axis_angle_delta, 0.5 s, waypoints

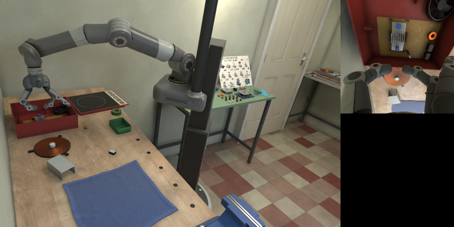R 636 414 1003, -9 7 -99, -63 -77 0, 24, tips 0 -25 158, 30 122 159, 0 22 160, -30 124 158. Base. Camera -201 1317 1615, 19 -87 -46, -96 -27 12

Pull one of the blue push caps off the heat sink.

position: 1.6 -1.3 -2.0; rotation: 0.36 0.26 -0.90 1.1; gripper: 2.4; thumb: 0.0 0.0 0.0; index: 0.0 0.4 -0.4; middle: 0.0 0.0 0.0; ring: 0.0 0.1 0.0
